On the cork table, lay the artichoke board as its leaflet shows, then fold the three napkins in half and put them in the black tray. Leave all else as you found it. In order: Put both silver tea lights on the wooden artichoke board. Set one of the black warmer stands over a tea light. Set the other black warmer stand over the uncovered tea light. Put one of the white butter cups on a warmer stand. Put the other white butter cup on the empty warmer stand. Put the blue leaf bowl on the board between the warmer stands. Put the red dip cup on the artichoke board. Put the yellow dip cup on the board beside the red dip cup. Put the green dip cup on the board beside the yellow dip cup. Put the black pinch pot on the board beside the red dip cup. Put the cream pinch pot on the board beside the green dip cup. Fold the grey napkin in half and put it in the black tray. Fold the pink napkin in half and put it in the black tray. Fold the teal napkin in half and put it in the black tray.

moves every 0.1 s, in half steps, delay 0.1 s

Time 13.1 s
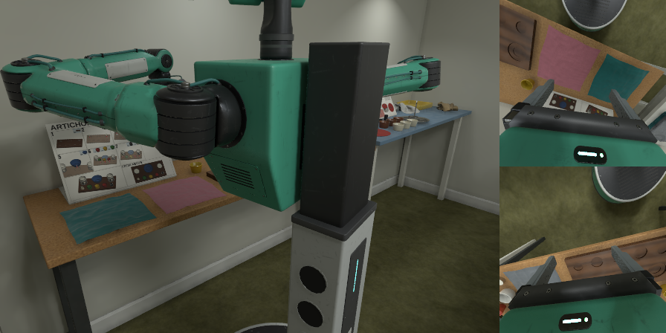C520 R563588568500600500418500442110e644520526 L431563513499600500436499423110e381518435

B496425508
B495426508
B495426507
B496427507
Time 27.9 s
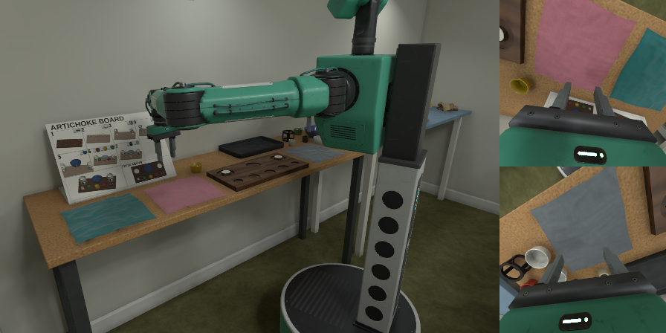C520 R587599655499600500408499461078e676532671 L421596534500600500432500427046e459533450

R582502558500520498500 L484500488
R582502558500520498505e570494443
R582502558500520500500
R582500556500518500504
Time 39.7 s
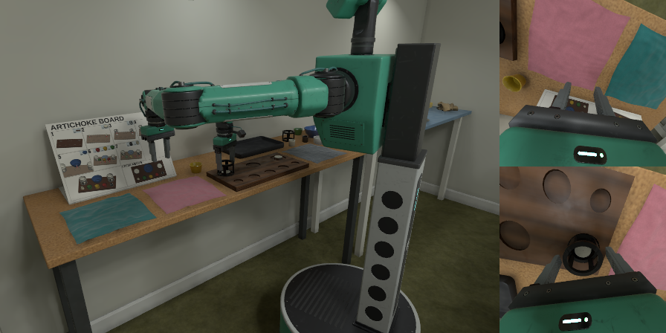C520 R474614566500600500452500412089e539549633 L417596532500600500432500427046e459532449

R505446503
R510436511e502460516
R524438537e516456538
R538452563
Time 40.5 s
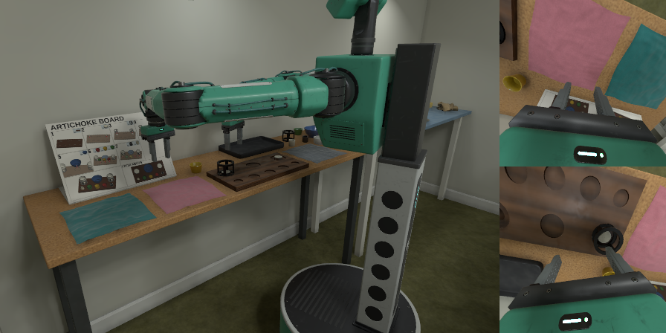C520 R484598583500600500451500413089e549540650 L417596533500600500432500427046e459532449

R557500590500508500500e569492564
R557500590500508498500e572490562
R557500590500508498500
R555500591500508500500
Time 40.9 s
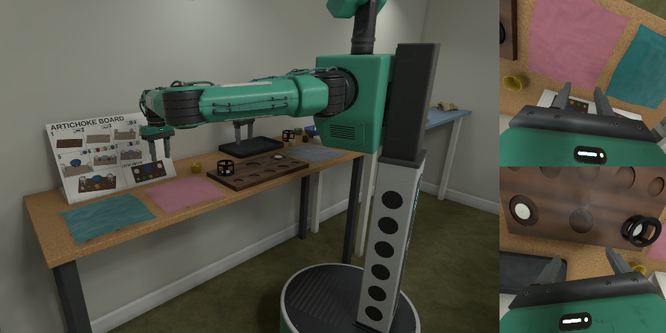C520 R495597602500600500447500415089e565539664 L417596532500600500432500427046e459532449

R555498591500510500500
R557500590500510500500
R557500590500510500500
R555500591500510498500e584488535
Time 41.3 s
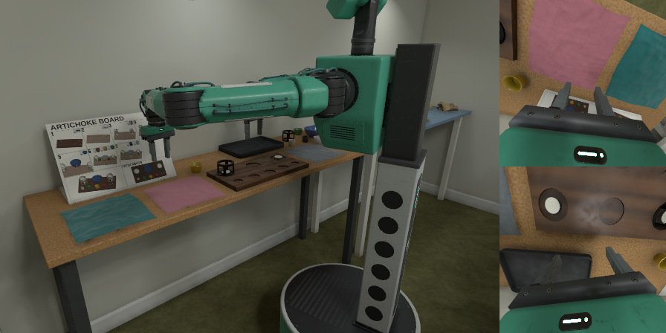C520 R506597621499600500441499419089e582538675 L417596532500600500432500427046e459533449

R555498591500510498500
R555498591502510500500
R557500590502510500500
R557500590500510500500
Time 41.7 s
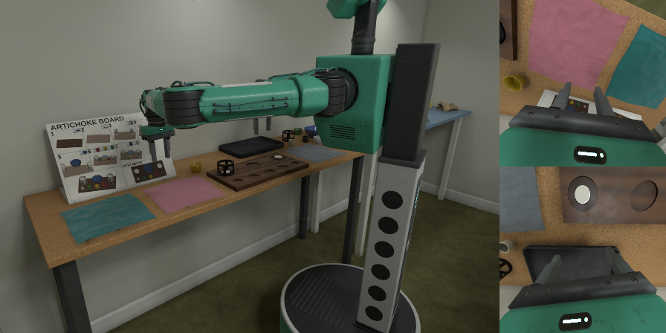C520 R516596640500600500435500424089e600537682 L417596532500600500432500427046e459532449

R554500589500510500500
R555500591500510500500e574490509
R555498591500510500500e570486505
R555498591500510500500e565492502
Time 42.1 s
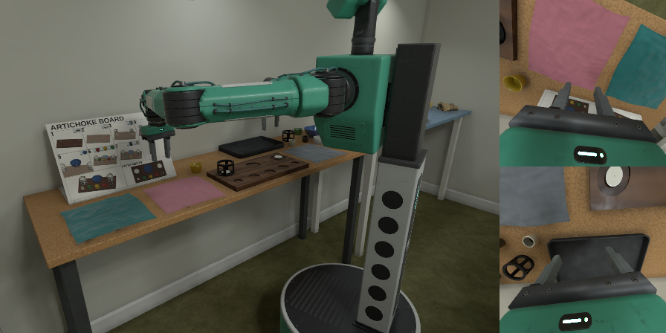C520 R528596659500600500430500428089e618536684 L418596532500600500432500427046e459532449

R554500589502510500500e563492500
R554500589502508500500
R554498589500508500500
R554498589500506500500
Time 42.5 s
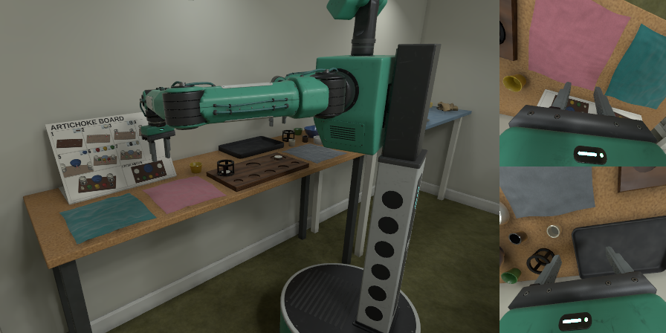C520 R538596678499600500425500433089e632535685 L418596533500600500432500427046e459533449

R556500588500506500500
R554500589502506500500
R554504587e526490496
R551510581
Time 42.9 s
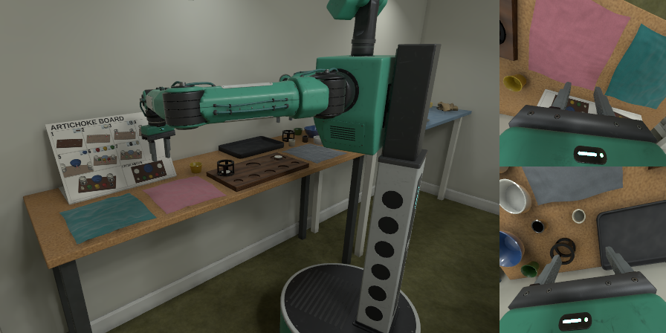C520 R549595697499600500422499437089e643535683 L418596533500600500432500427046e459533449

R537530559500500500500
R522550535
R508552513
R502538502
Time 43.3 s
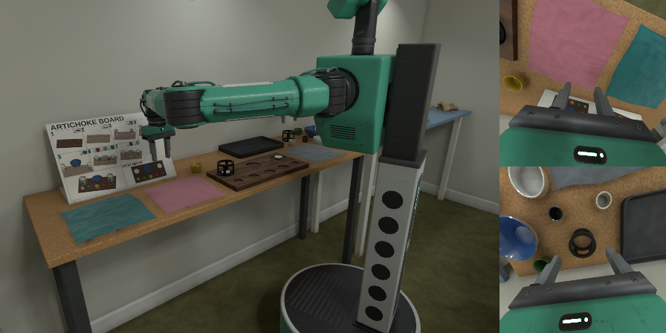C520 R557601710500600499422499437089e646535682 L418596533500600499432500427046e459533449

R502520498
hold
hold
hold
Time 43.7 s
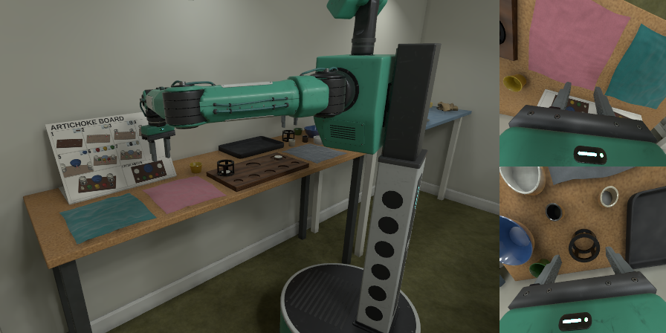C520 R558606711500600500422500437089e646536682 L418596533500600499432500427046e459532449

hold
R500500498
R497500496
hold
R499502496
hold
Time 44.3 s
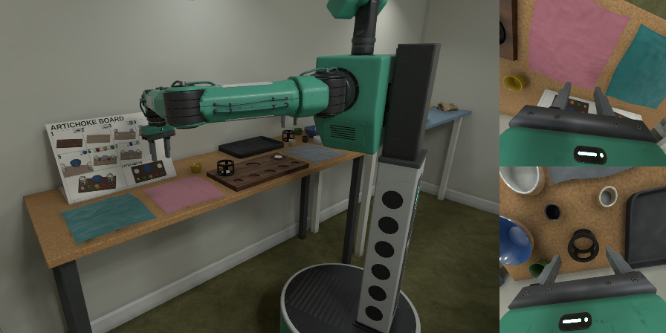C520 R557606710500600500422500437089e646536683 L418596533500600499432500427046e459532449

hold
R502514498
R502528498
R500540498
R500544498
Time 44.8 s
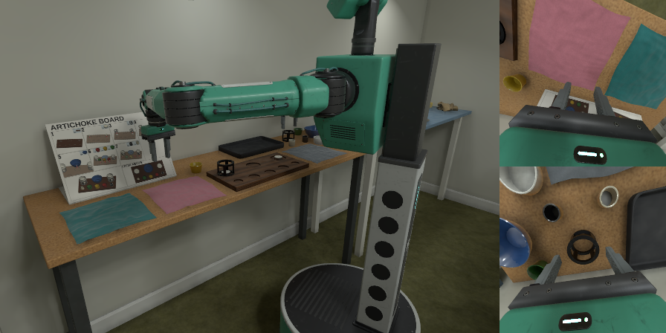C520 R557609710500600500422500437089e645537683 L418596533500600500432500427046e459533449

R500538498
R502528498
hold
R502506498
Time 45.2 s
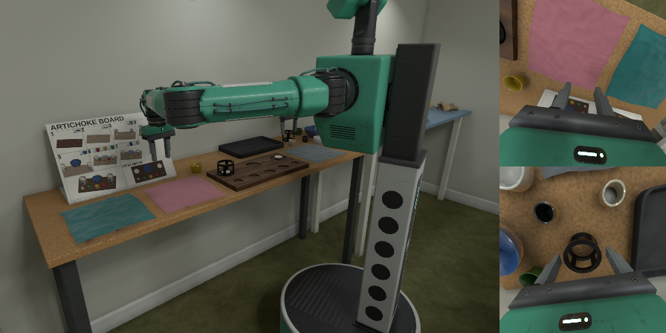C520 R557617710500600500422500437089e644539683 L418596533500600499432500427046e459532449

R500500498
R500500498500500500493
hold
R502500500500500500493
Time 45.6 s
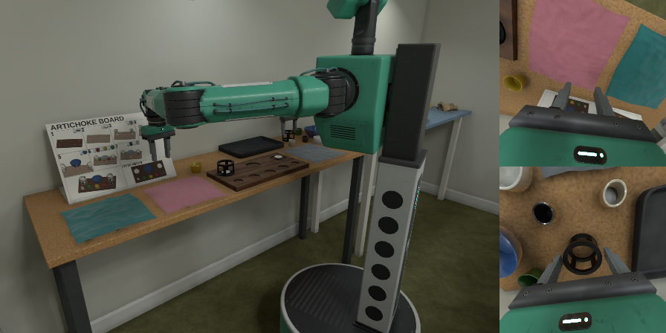C520 R557617710500600500422500437082e644540683 L418596533500600499432500427046e459532449

hold
R502500498500500500493
hold
R500500498500500500493
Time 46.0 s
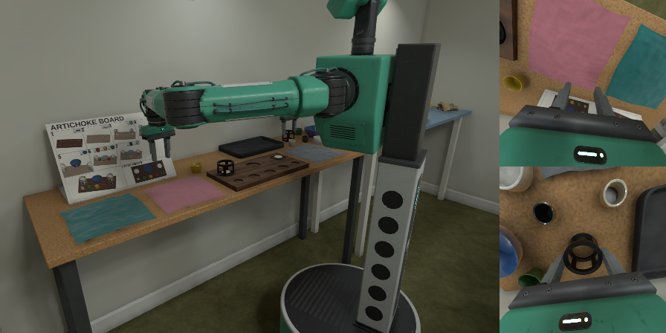C520 R557617710500600500422500437072e644540683 L418596533500600499432500427046e459532449

hold
hold
R502500498502500500504
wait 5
R500502498500500500500
hold
hold
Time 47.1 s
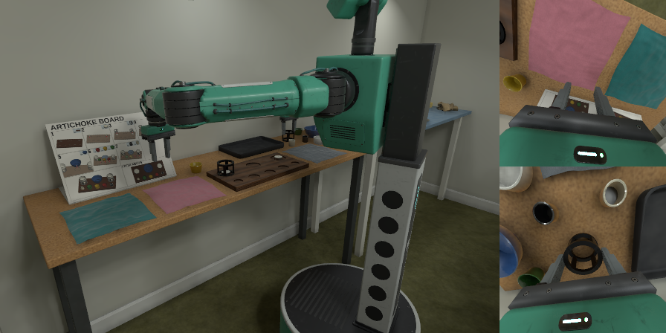C520 R557617710500600500422500437072e644540683 L418596533500600499432500427046e459532449

R502486498
R502470498
R500448500
R499432496
